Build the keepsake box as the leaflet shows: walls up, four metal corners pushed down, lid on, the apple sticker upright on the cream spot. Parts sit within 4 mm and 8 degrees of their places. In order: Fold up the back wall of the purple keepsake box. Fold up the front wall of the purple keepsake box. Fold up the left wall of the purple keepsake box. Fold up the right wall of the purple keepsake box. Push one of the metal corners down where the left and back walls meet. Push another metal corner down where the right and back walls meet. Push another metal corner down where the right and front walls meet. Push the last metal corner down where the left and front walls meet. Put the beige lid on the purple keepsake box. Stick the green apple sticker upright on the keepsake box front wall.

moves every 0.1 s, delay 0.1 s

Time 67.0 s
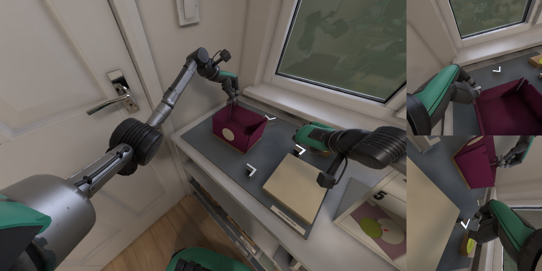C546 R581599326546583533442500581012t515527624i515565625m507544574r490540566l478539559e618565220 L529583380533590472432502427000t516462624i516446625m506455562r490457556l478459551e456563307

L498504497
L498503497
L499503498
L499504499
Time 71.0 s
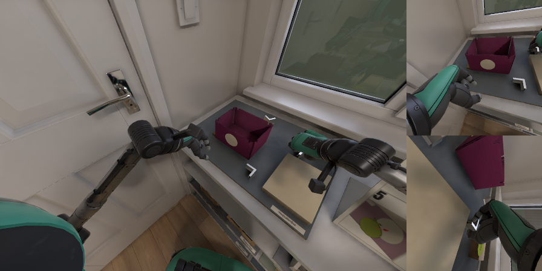C546 R581608326545583531443500582012t515527624i515565625m507544574r490540566l478539559e617568219 L497594319542590493478503403011t515472624i515434626m507457574r490460566l478461559e409596261

hold
hold
L507488511
L514477523
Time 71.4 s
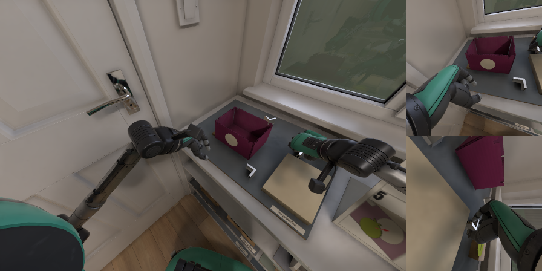C546 R581608326545583531443500582012t515527624i515565625m507544574r490540566l478539559e617568219 L497594319542590493477503403011t515472624i515434626m507457574r490460566l478461559e409596261

L521470535
L525472540
L527475544500499499500
L528481546500499499500
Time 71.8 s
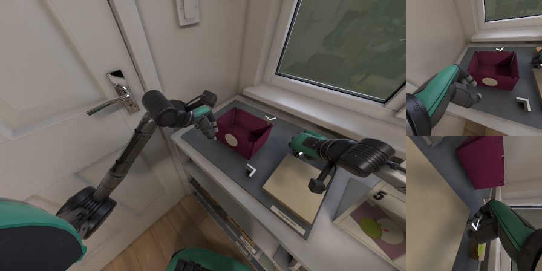C546 R581608326545583531443500582012t515527624i515565625m507544574r490540566l478539559e617568219 L506583333542591492477502403011t515472624i515434626m507457574r490460566l478461559e420594277

L529487547
L529492547
L525495541
L519497532
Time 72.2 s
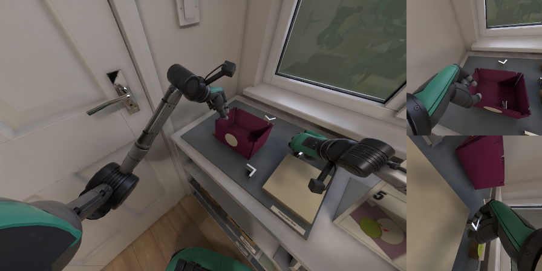C546 R581608326545583531443500582012t515527624i515565625m507544574r490540566l478539559e617568219 L517579352542590492477502403011t515472624i515434626m507457574r490460566l478461559e435587291

L510498518
hold
L500500501
hold
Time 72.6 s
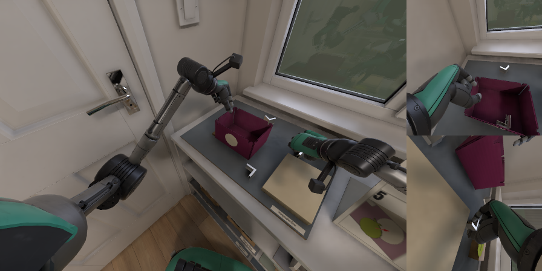C546 R581608326545583531443500582012t515527624i515565625m507544574r490540566l478539559e617568219 L521578358542590492478502403011t515472624i515434626m507457574r490460566l478461559e440584295

hold
L501501498501505500500
L502501496502511501500
L503501495503516501500
L503500494504518501500
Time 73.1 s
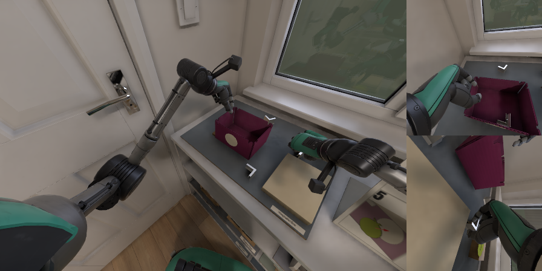C546 R581608326545583531443500582012t515527624i515565625m507544574r490540566l478539559e617568219 L522578358541591491471503404011t515472624i515434626m507457574r490460566l478461559e440584295

L504501494505519501500
L504501494505520501500
L504502493504520501500
L504502493504519501500
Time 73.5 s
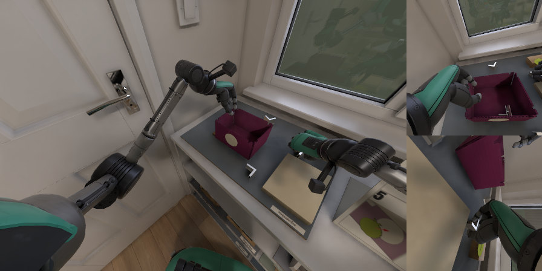C546 R581608326545583531443500582012t515527624i515565625m507544574r490540566l478539559e617568219 L523579355537592486447508415011t515472624i515434626m507457574r490460566l478461559e438583296

L504501493504519501500
L504501494504519501500
L504501493504520501500
L505502493504520501500
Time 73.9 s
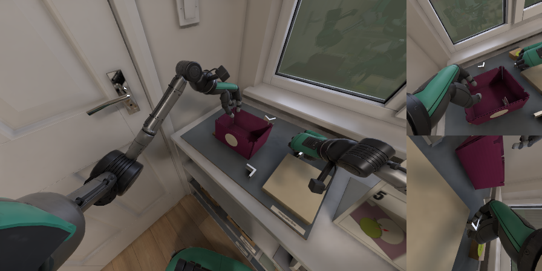C546 R581608326545583531443500582012t515527624i515565625m507544574r490540566l478539559e617568219 L525579352531593483427512433011t515472624i515434626m507457574r490460566l478461559e438581297

L505501493504519501500
L505501493504519501500
L504501493505519501500
L504501493505519501500
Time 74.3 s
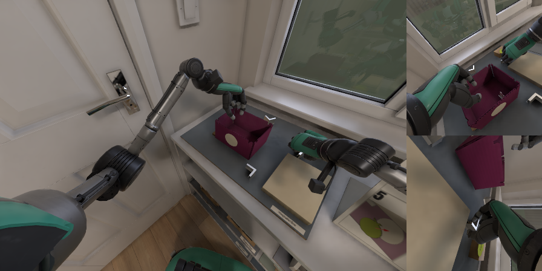C546 R581608326545583531443500582012t515527624i515565625m507544574r490540566l478539559e617568219 L526580350524595480411514456011t515472624i515434626m507457574r490460566l478461559e440579299

L504501493504519502500
L505501493504520502500
L505501493504520501500
L505501492504519501500
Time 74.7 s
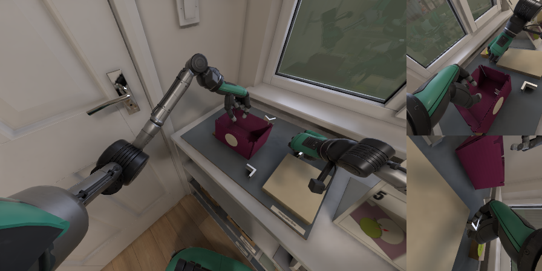C546 R581608326545583531443500582012t515527624i515565625m507544574r490540566l478539559e617568219 L528581347517597481403514482011t515472624i515434626m507457574r490460566l478461559e444576302

L504502492504519501500
L504501492504519501500
L504501493504519501500
L505501493505519502500
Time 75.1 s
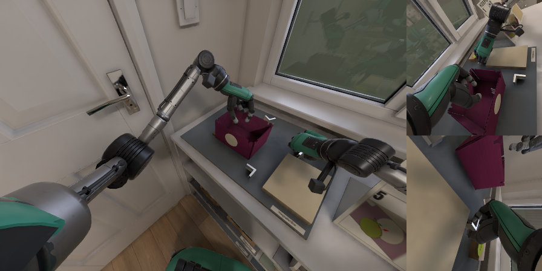C546 R581608326545583531443500582012t515527624i515565625m507544574r490540566l478539559e617568219 L529582344511598482401513510011t515472624i515434626m507457574r490460566l478461559e448572304

L505501492505520502500
L504501492504520502500e510486506
L504501492504520501500e506483507
L504502493504519501500e505482507
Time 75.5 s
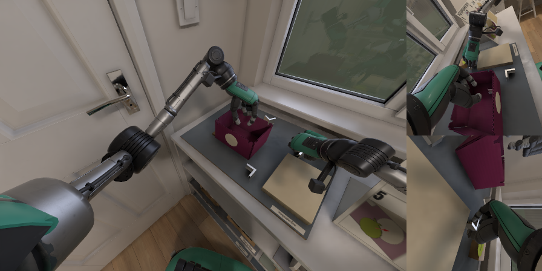C546 R581608326545583531443500582012t515527624i515565625m507544574r490540566l478539559e617568219 L531582341505599487408509537011t515472624i515434626m507457574r490460566l478461559e453568306

L504501493504519501500e506482506
L504501492504519501500e508482506
L504501492504519501500e508482505
L504501492504518501500e509483504
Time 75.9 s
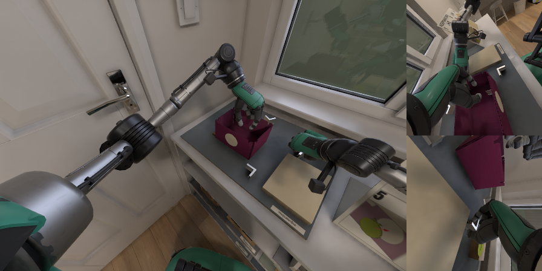C546 R581608326545583531443500582012t515527624i515565625m507544574r490540566l478539559e617568219 L532583338500600492421505561011t515472624i515434626m507457574r490460566l478461559e455560308

L503501494504515501500e508487503
L503500495503511501500e506490502
hold
L500500499500502500500
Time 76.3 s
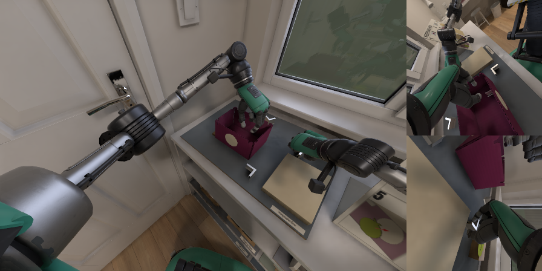C546 R581608326545583531443500582012t515527624i515565625m507544574r490540566l478539559e617568219 L534584336498600497436501576011t515472624i515434626m507457574r490460566l478461559e458555310

hold
hold
hold
L500512500e496500501
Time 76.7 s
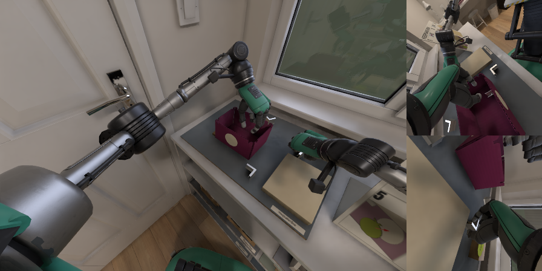C546 R581608326545583531443500582012t515527624i515565625m507544574r490540566l478539559e617568219 L534584336498600497437501578011t515472624i515434626m507457574r490460566l478461559e459554310

L500524500e495503500
L499532500500500501500e496509498
L499532500e498512497
L499528500
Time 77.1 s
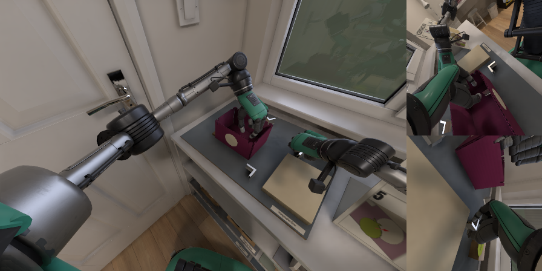C546 R581608326545583531443500582012t515527624i515565625m507544574r490540566l478539559e617568219 L534592336497600497437500578011t515472624i515434626m507457574r490460566l478461559e457556310

L499522500
L500518500
L500518499
L500517500
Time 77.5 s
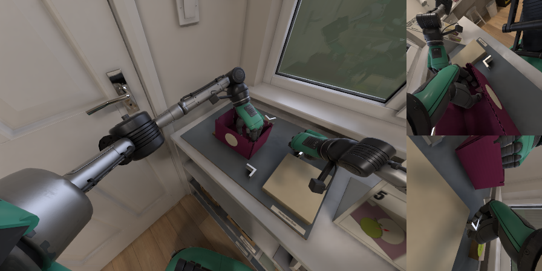C546 R581607326545583532443500582012t515527624i515565625m507544574r490540566l478539559e617568219 L533601336496600497437500578011t515472624i515434626m507457574r490460566l478461559e457560308

L500516500
L500511500
hold
hold
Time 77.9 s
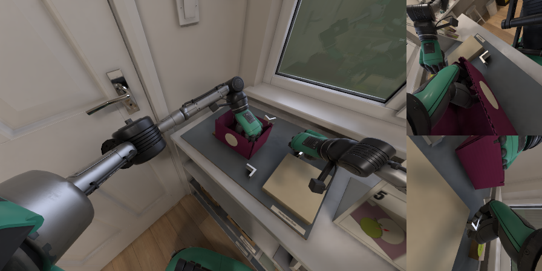C546 R581607326545583531443500582012t515527624i515565625m507544574r490540566l478539559e617568219 L533608336497600497437500578011t515472624i515434626m507457574r490460566l478461559e458562307

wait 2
Lt500498500i500503500
Lt499495500i500505500
Lt500496500i501506500
Lt500496500i501506500
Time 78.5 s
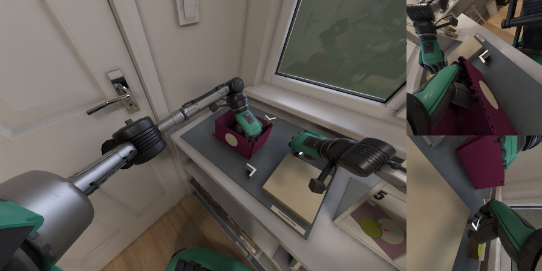C546 R581607326545583531443500582012t515527624i515565625m507544574r490540566l478539559e617568219 L533608336497600497437500578008t515470624i515437626m507457574r490460566l478461559e458562307

Lt500496500i501506500
Lt500496500i500506500
Lt500496500i501506500
Lt500496500i501506499
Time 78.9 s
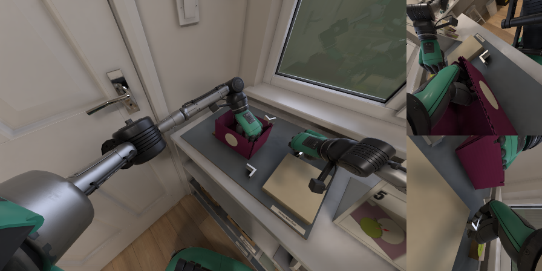C546 R581607326545583531443500582012t515527624i515565625m507544574r490540566l478539559e617568219 L533608336497600497437500578000t515465624i516444626m507457574r490460566l478461559e458562307

Lt500497499i501505498
Lt501492497i501509496m500500498r500500498l501500498
Lt501486495i502513495m500500497r500500497
Li502513495m500500497l501499497
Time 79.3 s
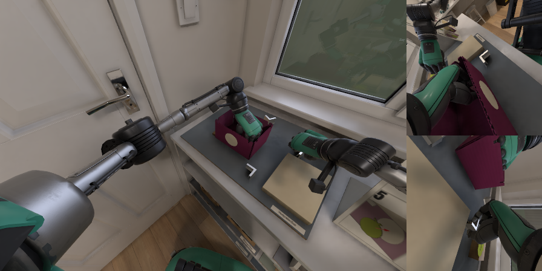C546 R581607326545583531443500582012t515527624i515565625m507544574r490540566l478539559e617568219 L533608336497600497437500578000t515464624i517447625m507457574r490460566l478461559e458562307

R500498499 L500498500t502486495i503514494m500500497r500500497
R499486499501500500500 L501491500m500500497r500500497l501500498
R497473498503499501500 L501481500m500500497r500500497l500500498
R493466497507496504500 L501470501i501514495m500500497r500500497l500500498
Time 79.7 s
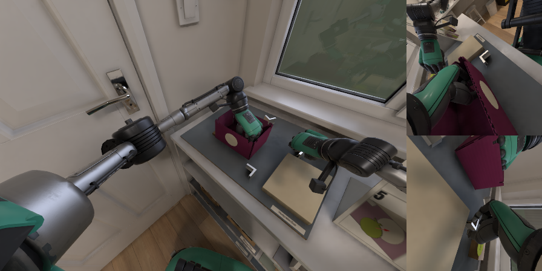C546 R581606326545583532443500582012t515527624i515565625m507544574r490540566l478539559e617567219 L533607336497600497437500578000t515463624i518447625m507457569r490460562l479460556e458562307

R489468494510494507500 L500463501
R487473493512493508500 L500458501m500500497r500499497l500499498
R486477493513492509500 L500457500499500500500e501479505
R486480494514492509500 L499459500494497499500e499477506
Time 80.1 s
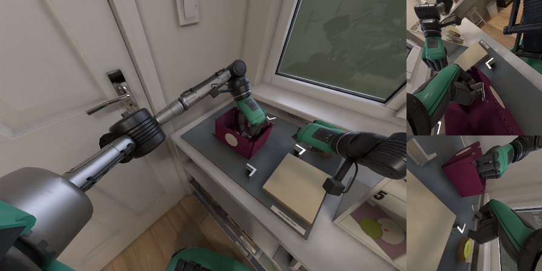C546 R577593325536582545438486577012t515527624i515565625m507544574r490540566l478539559e620562214 L534593336497600497437500578000t515463624i518447626m507457566r490459559l479460553e458557309

R486481493514492509500 L499464499488493498500t504487496m500499498r499499498l500499498e498481504
R486481493513492508500 L499471498484490497500
R487480494513493508500 L500477497483489496500
R487482494513493509500 L499483497482489496500
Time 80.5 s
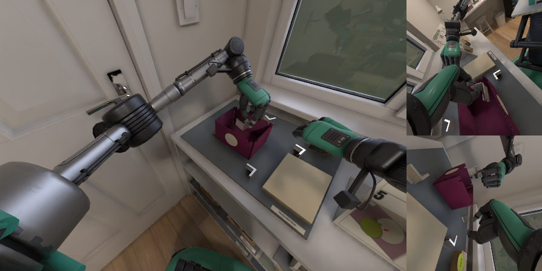C546 R571585323521575563433465565012t515527624i515565625m507544574r490540566l478539559e622556205 L534578336500599484431512572000t515463624i518447626m507456563r490458556l478458551e458549311

R486483494513492509500 L499486497482489496500
R486484494514492508500 L499487497482489496500
R486485494514492508500 L499489496483489496500
R486487494513492509500 L499490496483490497500
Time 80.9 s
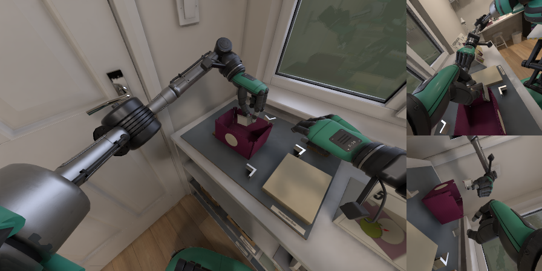C546 R565577321505564577432446549012t515527624i515565625m507544574r490540566l478539559e622554199 L534572334509592461422531555000t515463624i518447626m507455563r490458556l478458551e456552311

R486487495513492509500 L499491496483490497500
R487489495513493508500 L499492496482490496500
R487490495514493508500 L499494496482489496500
R487490495514492509500 L499495496482489496500t504486495r500499499
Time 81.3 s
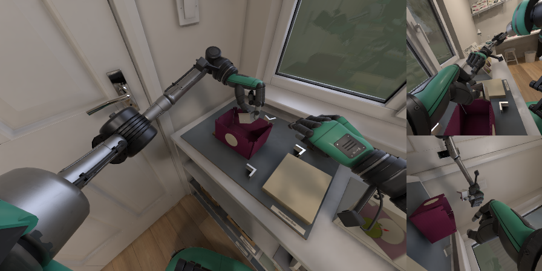C546 R559572319489549587435431531012t515527624i515565625m507544574r490540566l478539559e618563195 L534568331520580443418545534000t515463624i518447626m507455563r490458556l478458551e452558310

R487490494514492509500 L499495496483489496500
R487491494513492508500 L499495496483489496500
R486492495513493508500 L498496496483489497500
R486492496513492509500 L498497496482489496500
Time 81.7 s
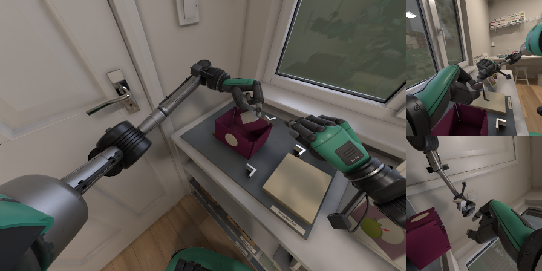C546 R553567316475530592441420510012t515527624i515565625m507544574r490540566l478539559e613574193 L534565329534563430417555509000t516463624i518447626m507455563r490457556l478458551e446567307

R486493496513492509500 L499498496482490496500
R486494495513492509500 L499497495482490496500
R486494495514493508500e481524509 L499498495483489497500
R486495496514493508500 L498498495483489496500
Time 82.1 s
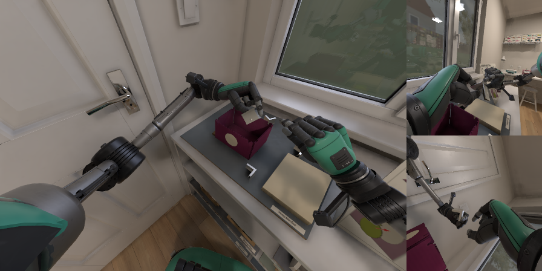C546 R547564315462509592451413489012t515527624i515565625m507544574r490540566l478539559e607583196 L534563327547543423420558483000t516463624i518447626m507455563r490457556l478458551e440575301

R486495496513492508500 L498499495483489496500
R486495496512492509500 L499498494483489496500t505486495
R487496496512493508500 L499499495484490497500
R489496497510494506500 L500499495487492497500e487512485
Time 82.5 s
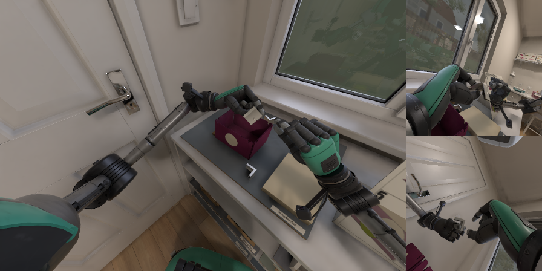C546 R541561313453488587464412469012t515527624i515565625m507544574r490540566l478539559e599591201 L534562325561522424427555458000t516463624i518447626m507456563r490457556l478458551e433584294

R493497499507496504500 L500500497490494497500e490507489
R497498500 L500500498
R499499500501499501500
L500499499500500500500
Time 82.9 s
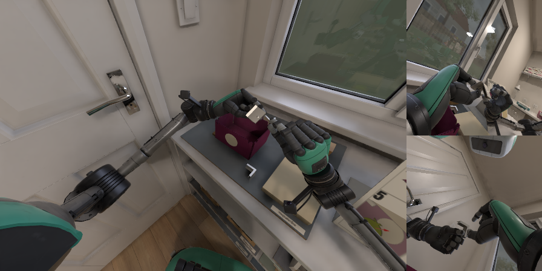C546 R537560312449476583472414458012t515527624i515565625m507544574r490540566l478539559e595595205 L535561324568509427434550444000t517463624i518447626m507455563r490457556l478458551e429588289

R500500499
hold
R497500500502502500500t500502500i500499500
R493501501506504500500t500505499i501496499m500500499r500500499l501501500
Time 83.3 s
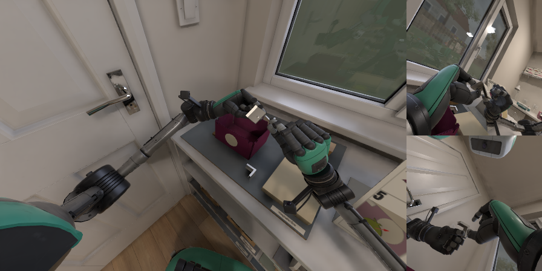C546 R537560312449476582472414457012t515527624i515565625m507544574r490540566l478539559e595595205 L535561324568509427434550444000t517463624i518447626m507455563r490457556l478458551e428588289

R488502501508506501500t500502500i500499500m499500500r499500500
R487502502508506501500t500502500i500499500r500501500
R488500504507505501500t501506499i501494499m500500498r500500498l500500499
R490498506t500499500i500501500m501500500r501500500l500500501
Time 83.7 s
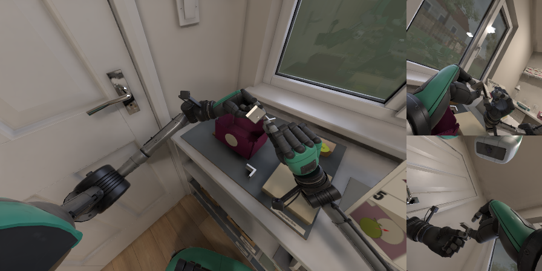C546 R533560312455468583470418452008t515530624i515563625m506544574r490540566l479539559e589599206 L535561324568509427434550444000t517463624i518447626m507455563r490457556l478458551e428588289

R492498508t500504499i500496499m500500499r500500499l500500499
R493497509t499498501i499502501m500500501r500500501l500500501
R494498507t500503500i500497500l501500500
Rt500507498i501493498m500500498r500500498l500500498
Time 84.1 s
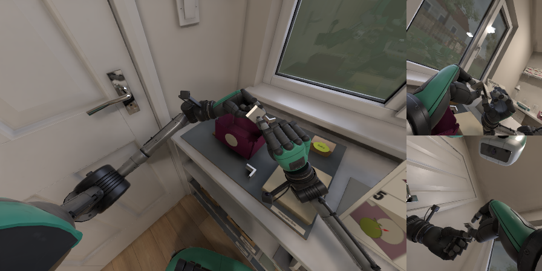C546 R530559315457464583469419449004t515533623i516560625m506543573r490540565l479539559e586601210 L535561324568509427434550444000t517463624i518447626m507455563r490457556l478458551e428588289

Rt500498500i500501500m500500501r500500501l500500501
Rr500500501l500500501
Rt500494502i499506502
R500499500t500500501i500500501
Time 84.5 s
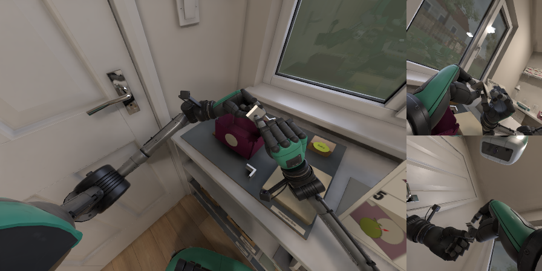C546 R529559316457465583469419449003t515533623i516560625m506543574r490540566l479539560e586601211 L535561324568509427434550444000t518463624i518447626m507455563r490457556l478458551e428588289

Rt499503501i500496501
R499499501t500505500i501494500
Rt500505500i501493500
Rt500505500i501493500
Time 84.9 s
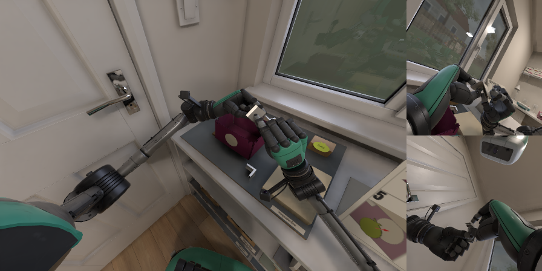C546 R529559316457465583469419449001t515535625i516558626m506543575r490540566l479539560e586601211 L535561324568509427434550444000t518463624i518447626m507455563r490457556l478458551e428588289

Rt500501500
Rt500505498i501493497m500500499r500500499l500500499
Rt501511495i502489495m500500497r500500497l500500497
Rt501517494i502488494l501500497
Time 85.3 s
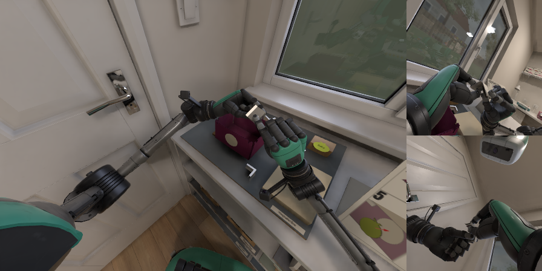C546 R529559316457464583469419449000t515536625i517553626m506543574r490540566l479539560e585601211 L535561324568509427434550444000t517463624i518447626m507455563r490457556l478458551e428588289

Rm500500497r500500497
Rm500500497r500500497l501501498 Lt502493498i500507498
Rt502514495m500500497l500500498 Lt499500500i500499500
Rt502513495i503486494m500500497r500500497l500500498 Lt500501500
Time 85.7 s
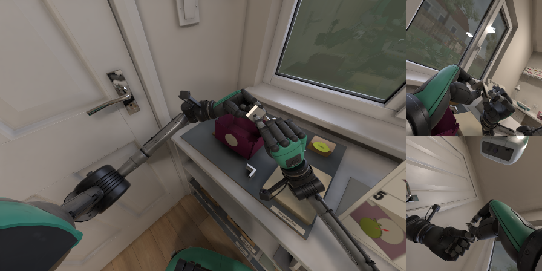C546 R529559316457465583469419449000t515538624i516554625m506544570r490540562l479540556e585601211 L535561324568509427434550444000t517463624i518447626m507455563r490457556l478458551e428588289

Rm500500497r500500497l500500498 Lt500501500i500499500
Lt500502500i500498500
Rm500500497r500501498l500501498 Lt500502500i500497500
Lt499504500i499493499m500501504r500500503l500501503
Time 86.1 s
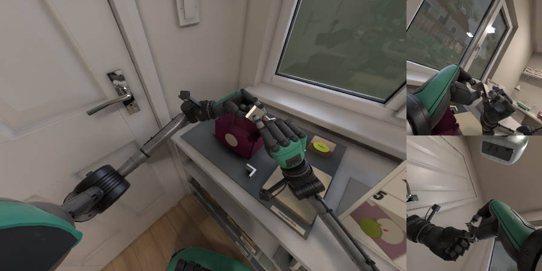C546 R529559316457465583469419449000t516538624i518554625m506544567r491540559l479540554e585601211 L535561324568509427434550444000t517465625i518445626m507455563r490457556l478458551e428588289

Rm500500497r499501498l500501498 Lt499502500i498495499m500500506r500501503
Lt499500500m500500506r500502507l501502506
Lt499499500r500501504l500501504
Rm500501499r500502499l500501499 L501503502i499500500m500500502l500500503
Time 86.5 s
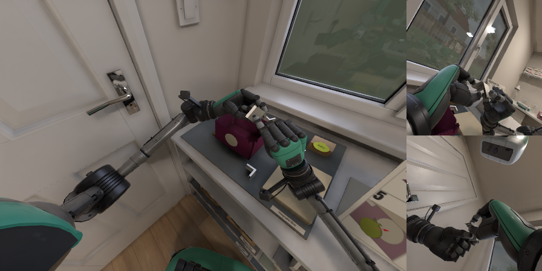C546 R529559316457465583469419449000t515539624i518554625m506544564r490541557l478541551e585601211 L535561324568509427434550444006t516468625i516439625m507456569r490459560l478460554e428588289

L503509506t499500500m499500502r500500502l500500502
L501512512m499500502
L497511518m500500502r500500502
L491507522m500500502r500500502l501500501
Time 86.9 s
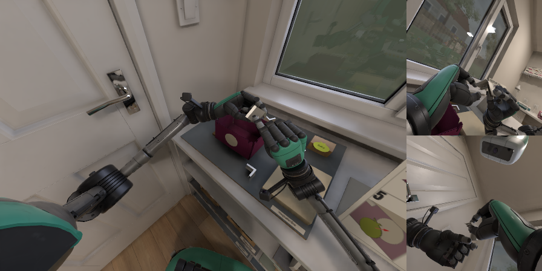C546 R529559316457465583469419449000t515539624i518554625m506545563r490543556l478542551e585601211 L535564327568509427434550444005t515468625i516439625m506456571r490459563l478460558e431588290

R500500500 L488503523m500500502
L489500518m500500502
L494499509r500501501l500501501
Rt503513496 L498499502
